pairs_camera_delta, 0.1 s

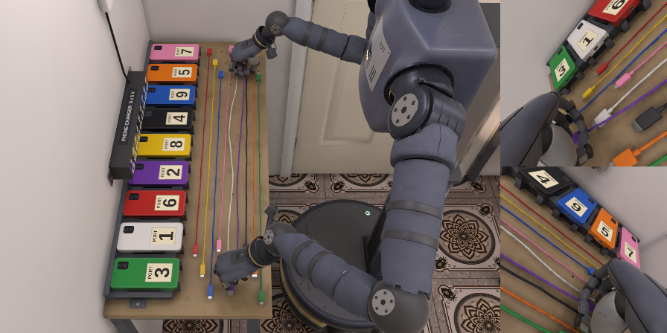R -24 -299 1592, 0 57 82, -100 0 0, 0, tips 17 38 106, 19 50 109, 7 45 63, -10 43 56, -22 42 51. L -41 275 1183, -1 70 72, 100 4 -2, 0, tips 18 -40 107, 20 -53 108, 7 -45 62, -10 -43 56, -22 -42 51. Base. Camera 1144, 0 -58 -82

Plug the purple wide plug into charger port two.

R: position x=+1 y=-3 z=-5 rotation rx=+1.0 ry=+0.0 rz=+0.0 grip=+1 thumb thumb_x=+1 thumb_y=+10 thumb_z=-5 index index_x=+2 index_y=-11 index_z=-8 middle middle_x=+0 middle_y=+0 middle_z=+0 ring ring_x=+0 ring_y=-1 ring_z=-1 little little_x=+0 little_y=+0 little_z=+0 | L: position x=+1 y=-3 z=-4 rotation rx=-0.5 ry=-0.3 rz=-0.4 thumb thumb_x=+1 thumb_y=-10 thumb_z=-7 index index_x=+1 index_y=+9 index_z=-6 middle middle_x=+0 middle_y=+0 middle_z=+0 ring ring_x=+0 ring_y=+0 ring_z=-1 little little_x=+0 little_y=+1 little_z=+0 | base forward=+0 left=+0 turn_left=+0.0
